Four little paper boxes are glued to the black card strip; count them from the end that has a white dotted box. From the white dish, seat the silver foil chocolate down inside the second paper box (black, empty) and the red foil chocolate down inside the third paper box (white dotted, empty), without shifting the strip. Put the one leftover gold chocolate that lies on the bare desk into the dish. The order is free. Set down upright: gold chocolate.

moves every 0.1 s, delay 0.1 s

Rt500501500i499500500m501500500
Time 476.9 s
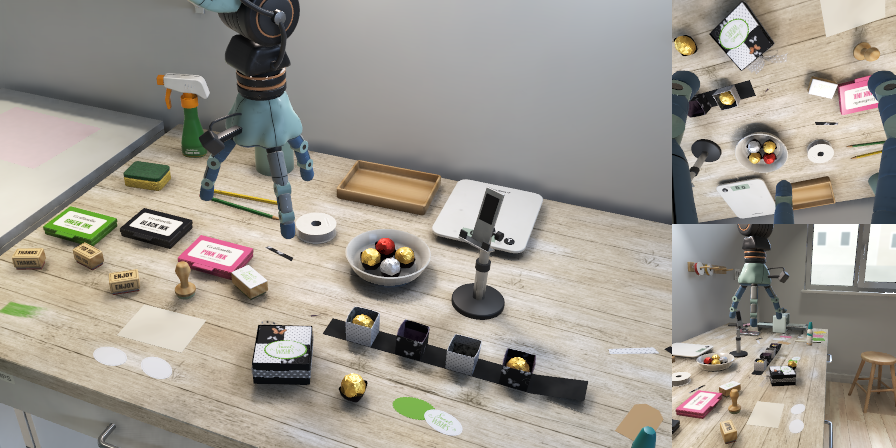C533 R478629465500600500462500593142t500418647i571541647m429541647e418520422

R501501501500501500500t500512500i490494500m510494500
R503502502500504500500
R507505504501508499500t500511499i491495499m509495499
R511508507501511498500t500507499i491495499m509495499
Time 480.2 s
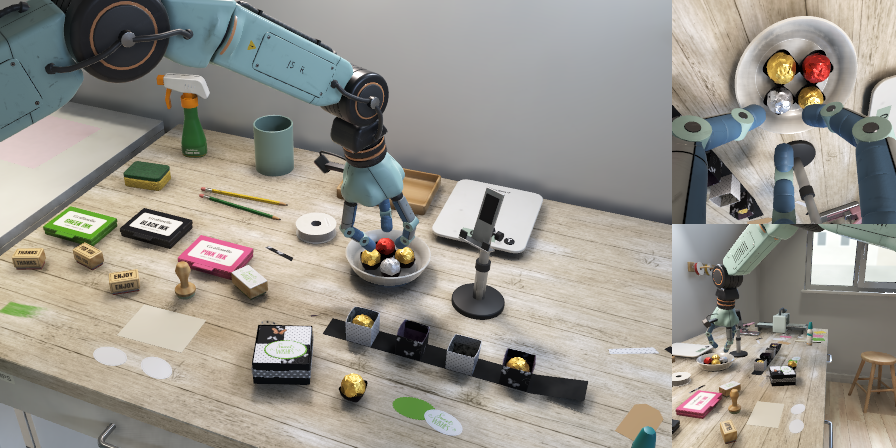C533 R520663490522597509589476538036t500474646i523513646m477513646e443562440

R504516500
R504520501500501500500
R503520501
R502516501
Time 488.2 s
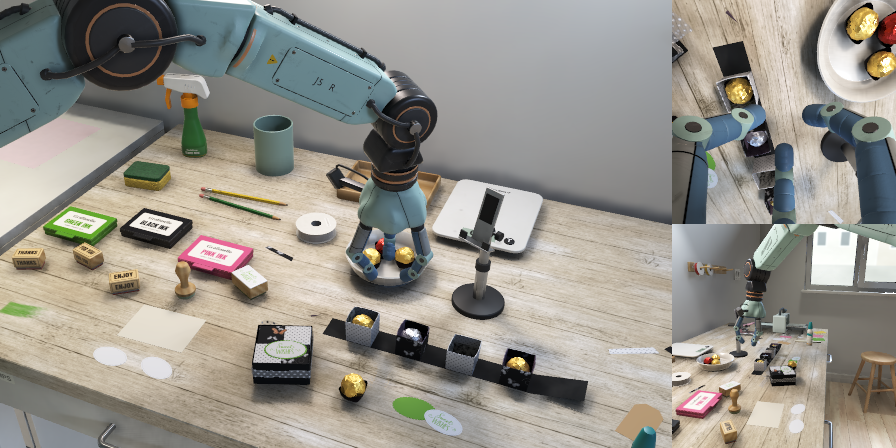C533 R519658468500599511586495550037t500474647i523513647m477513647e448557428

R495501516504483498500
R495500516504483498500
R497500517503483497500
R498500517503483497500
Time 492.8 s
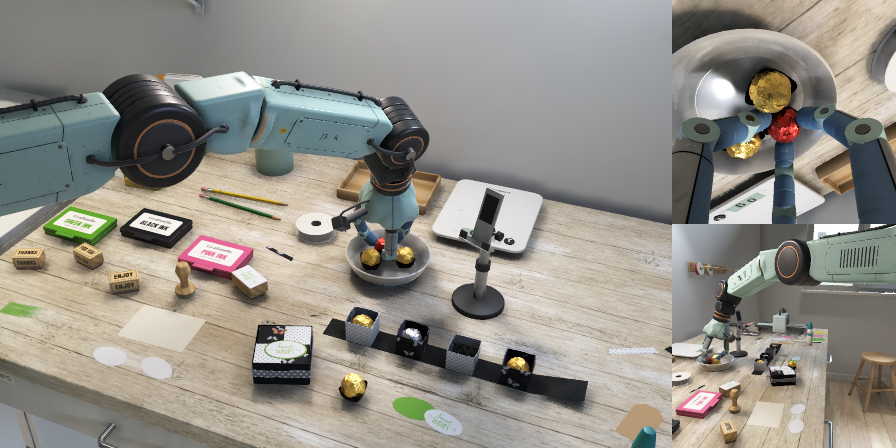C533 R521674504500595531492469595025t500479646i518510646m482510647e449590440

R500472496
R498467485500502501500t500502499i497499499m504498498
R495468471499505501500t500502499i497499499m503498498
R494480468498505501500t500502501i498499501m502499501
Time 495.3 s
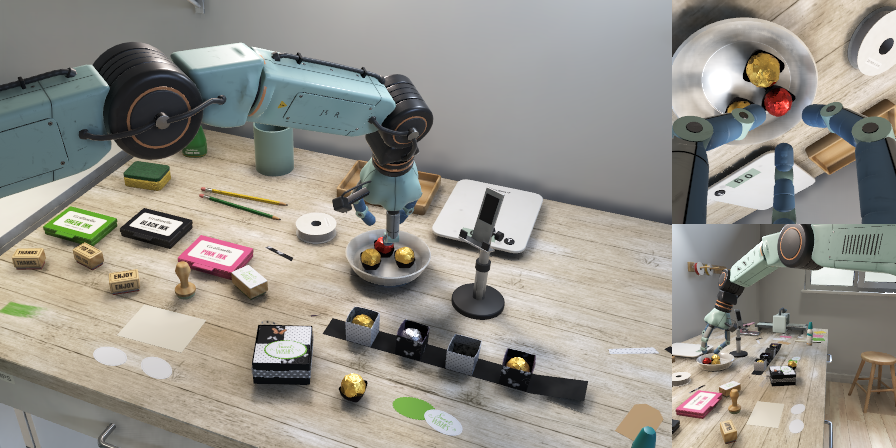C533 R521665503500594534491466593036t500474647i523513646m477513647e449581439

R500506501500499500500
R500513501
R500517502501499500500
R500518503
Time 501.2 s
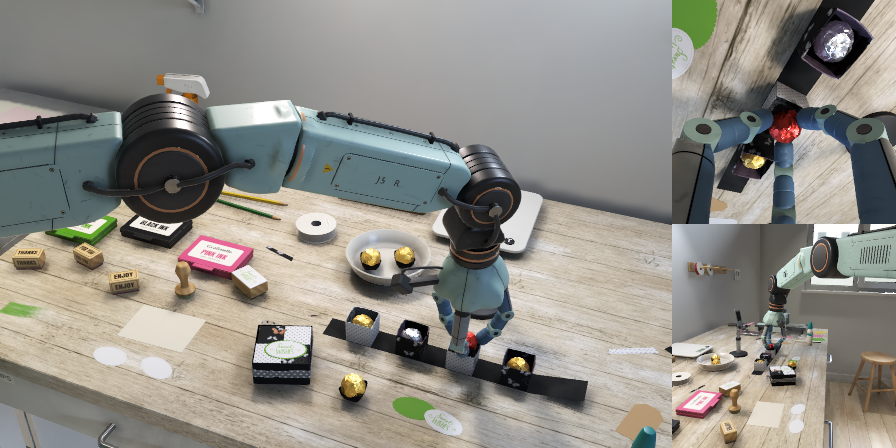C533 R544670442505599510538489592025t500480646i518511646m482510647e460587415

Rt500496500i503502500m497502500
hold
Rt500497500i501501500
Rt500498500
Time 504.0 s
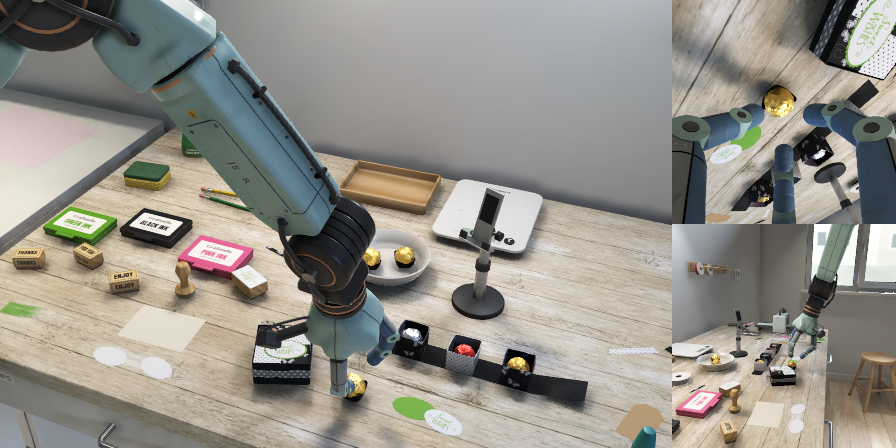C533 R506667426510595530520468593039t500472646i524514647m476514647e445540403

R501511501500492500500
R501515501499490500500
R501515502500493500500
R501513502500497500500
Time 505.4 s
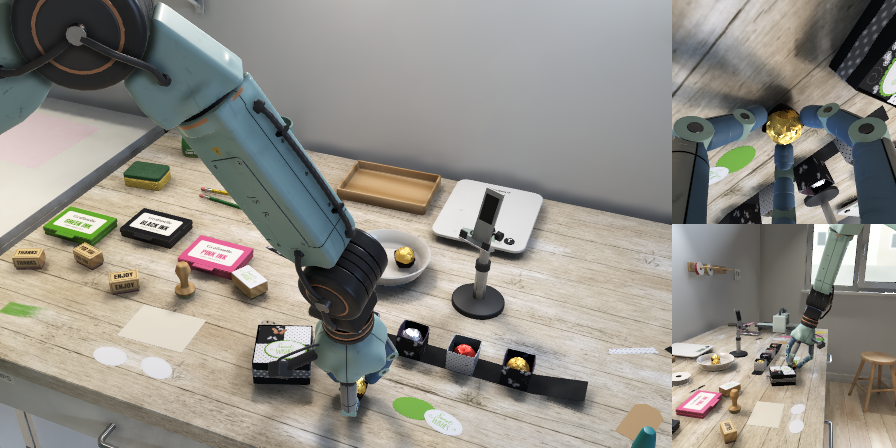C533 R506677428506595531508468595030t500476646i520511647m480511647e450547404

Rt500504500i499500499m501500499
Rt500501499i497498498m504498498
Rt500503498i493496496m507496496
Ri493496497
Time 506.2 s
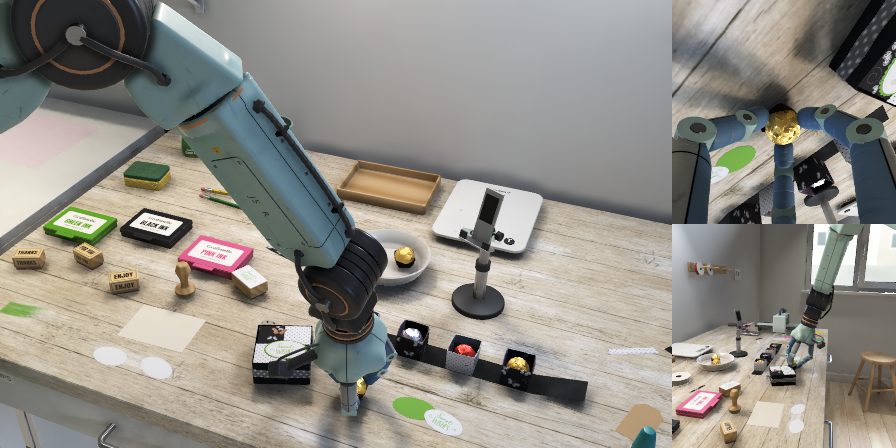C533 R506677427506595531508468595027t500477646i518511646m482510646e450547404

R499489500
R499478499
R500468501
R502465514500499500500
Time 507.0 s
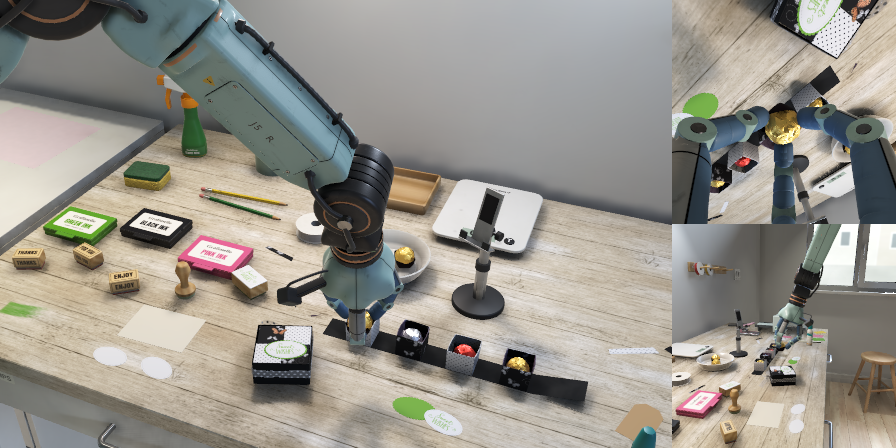C533 R509658445504595531505469595027t500477646i518510646m482510647e443540411

R510500556501496500500
R510500555501496500500
R509500554501496500500
R509500554500497499500
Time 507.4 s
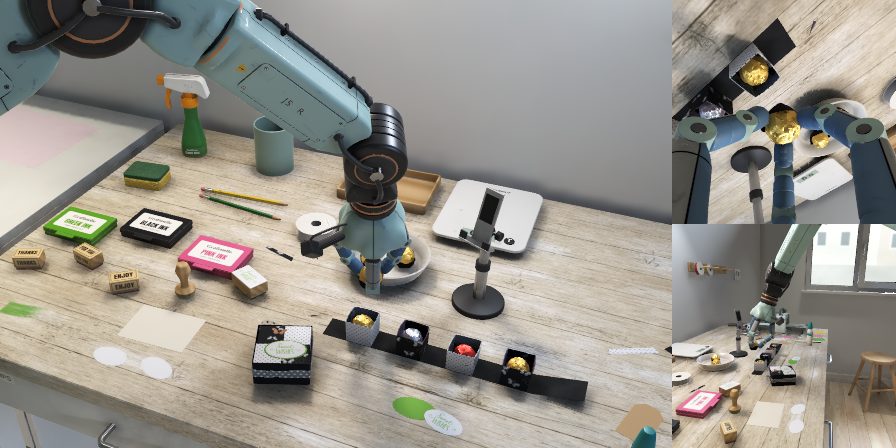C533 R514658469502595531499469595027t500477646i518510646m482510647e446549422

R510499555500497499500
R510500555501496500500
R509501553501496500500
R509504548501497499500
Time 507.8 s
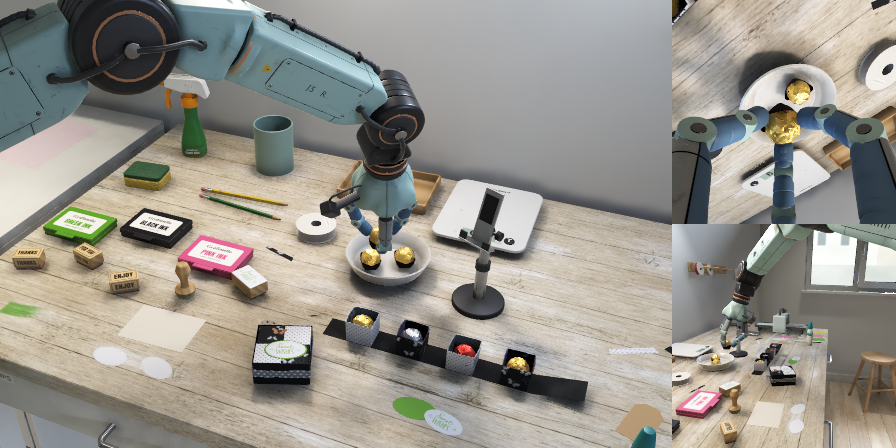C533 R518659492500595531494469595027t500477646i518510646m482510647e448565434

R507508541501498499500t500505498i496497499
R504512526
R502512511
R502507503
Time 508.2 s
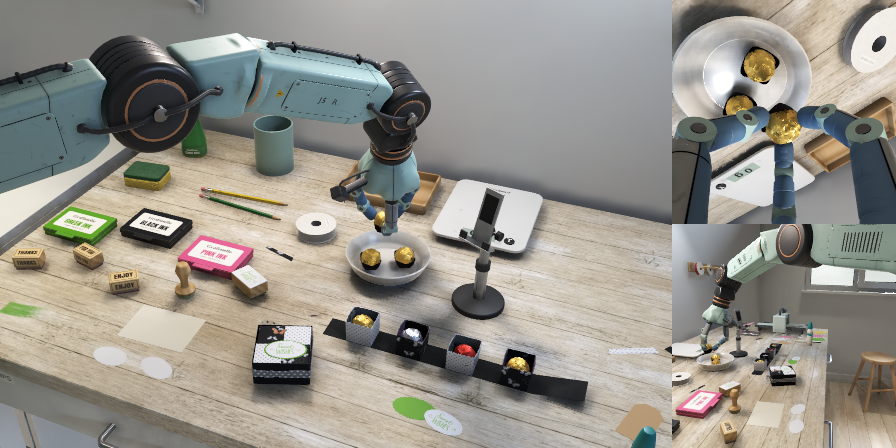C533 R520663504500595531492469595027t500477646i519510647m482510647e449582440

hold
hold
hold
hold
R500500500
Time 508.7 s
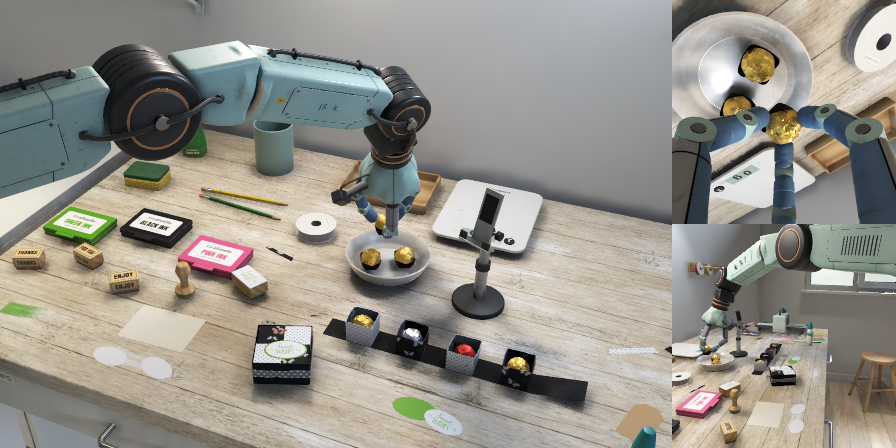C533 R521664504500595532492468594027t500477646i519510647m482510647e449583440

R500503500
R501507500
R502513500
R501519500
R501519500
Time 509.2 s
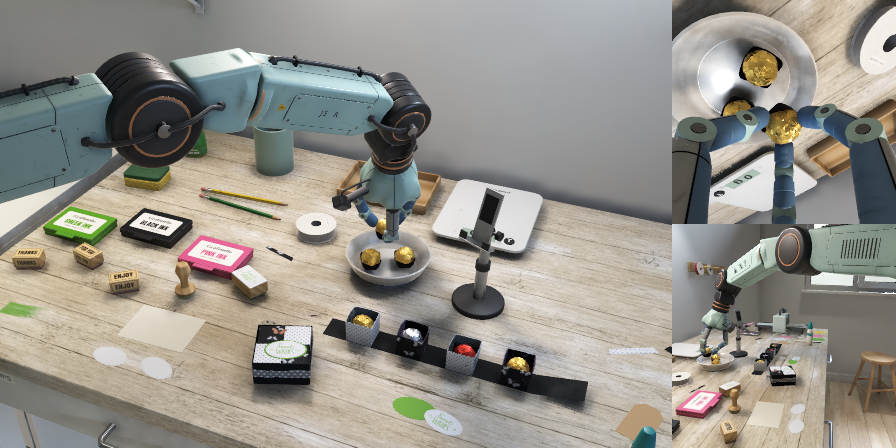C533 R521668504500595532492468595027t500477646i519510647m482510647e449588440

R501513500
R500509500
R500508500
R500506500
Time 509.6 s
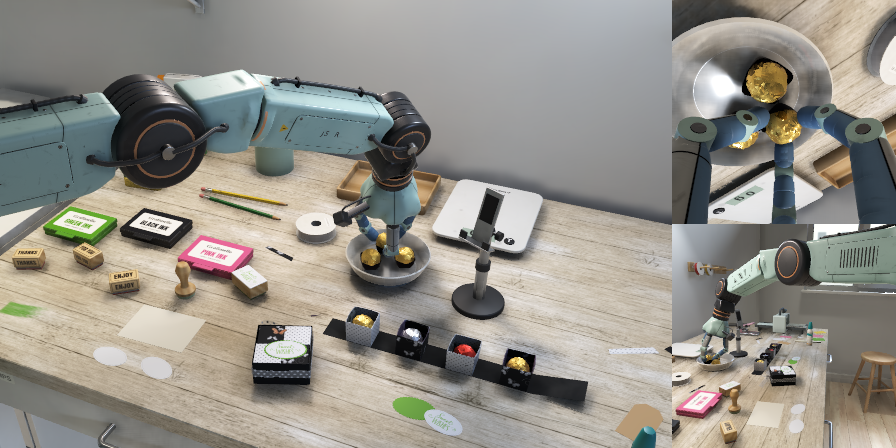C533 R521674504500595532492468594027t500477646i519510647m482510647e449593440

hold
hold
R500500500t500503499i496498499m503497499
Rt500501500i499499500m501499500
Rt500499500i501501500m499501500
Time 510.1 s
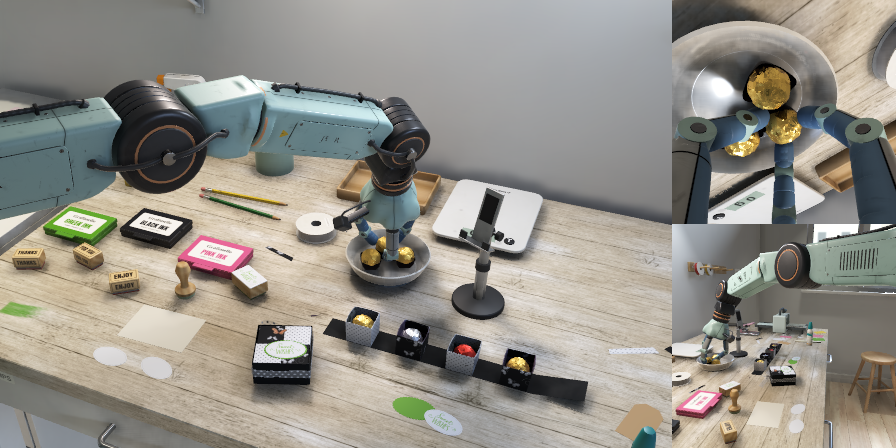C533 R521675504500595532492468594027t500477646i519511647m482510647e449594440

Rt500497500i503502500m497502500
Rt500496500i503502500
hold
Rt500499500i502501500m497502500
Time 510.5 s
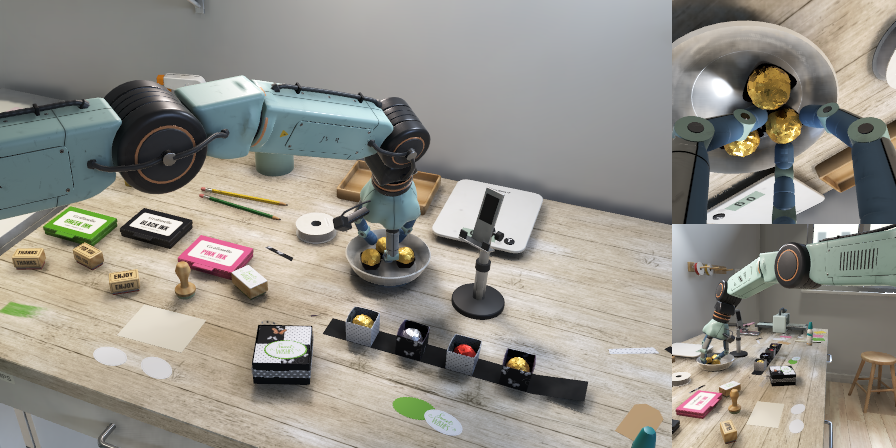C533 R521675504500595532492468594035t500473647i522512647m479512647e449594440

hold
R500499500m498501500
R500493499
R500486497
R500475492
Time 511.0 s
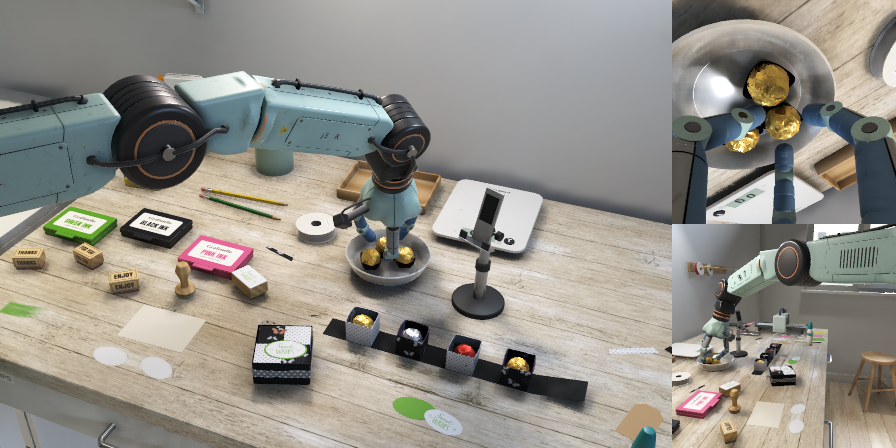C533 R521672504500595532492468594037t500473646i523513647m477514647e449590440

R500466487
R500462481
R500466478
R500475481
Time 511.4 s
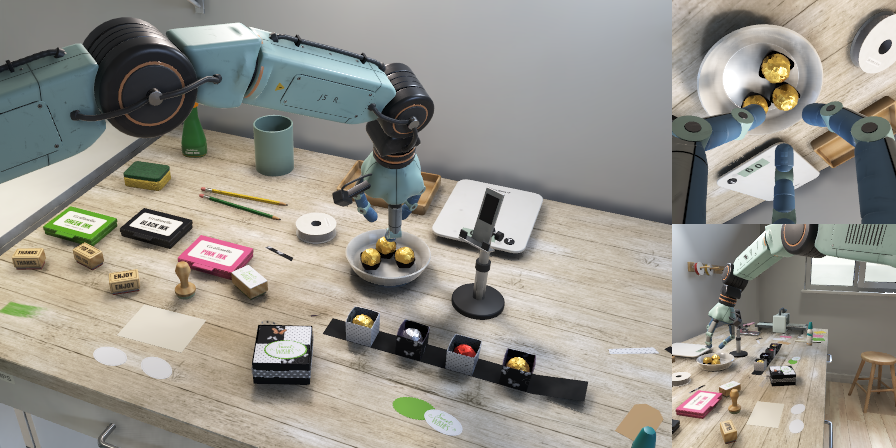C533 R521657496501595532492468594037t500473646i523513647m477514647e449571436

R500484488
R500494495
R500499498
hold
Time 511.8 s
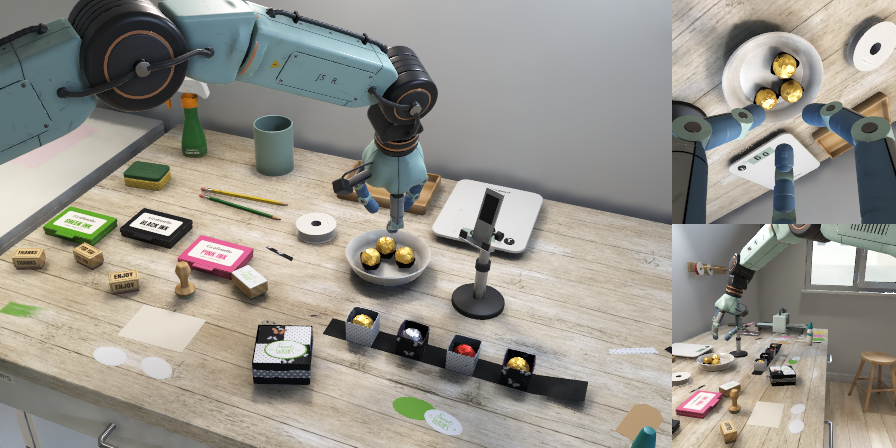C533 R521653493500595532492468594037t500473646i523513647m477514647e448566434

hold
hold
hold
hold
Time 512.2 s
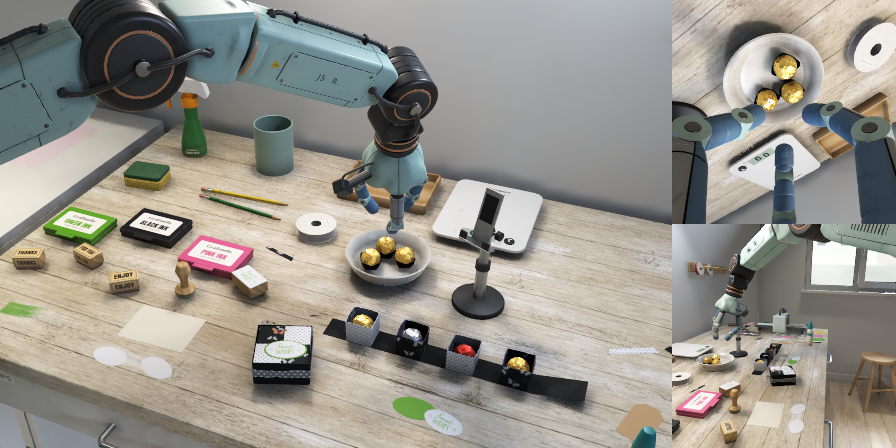C533 R521653493500595532492468594037t500473646i523513647m477514647e448566434

hold
hold
hold
hold
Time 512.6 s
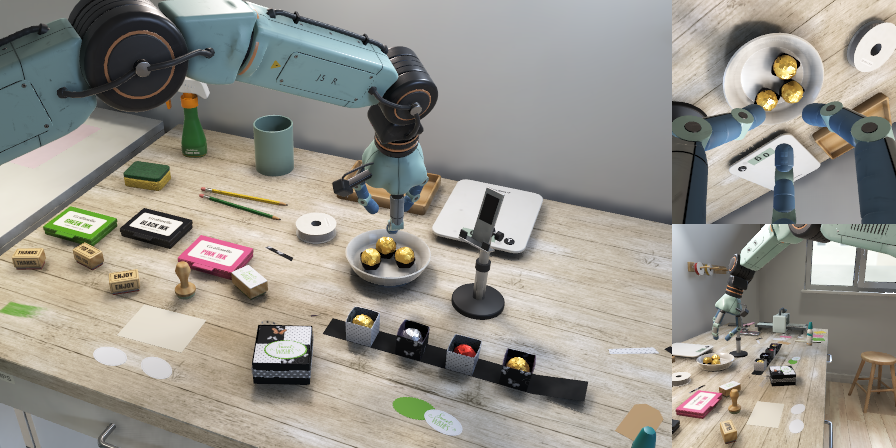C533 R521653493500595532492468594037t500473646i523513647m477514647e448566434

done
